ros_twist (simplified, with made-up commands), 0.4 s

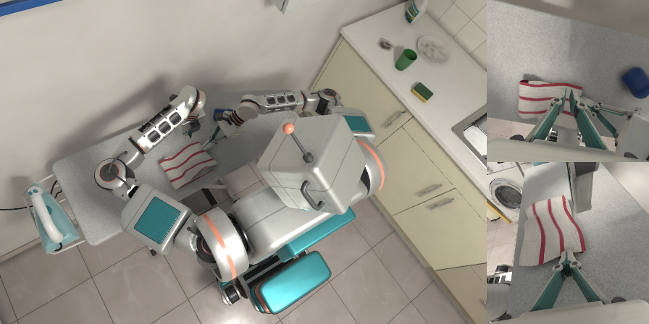R 475 67 899, -1 69 -73, 100 2 0, 0. L 515 133 983, 5 0 -100, 5 -100 0, 10. Camera -42 426 2141, 28 -34 -90, -50 -85 17

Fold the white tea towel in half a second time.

right_twist: {linear: {x: 0.003, y: -0.018, z: 0.043}, angular: {x: -0.14, y: -0.01, z: 0.04}}
right_gripper: {position: 0.028}
left_twist: {linear: {x: -0.025, y: 0.217, z: 0.032}, angular: {x: -0.07, y: 0.01, z: -0.01}}
left_gripper: {position: 0.022}
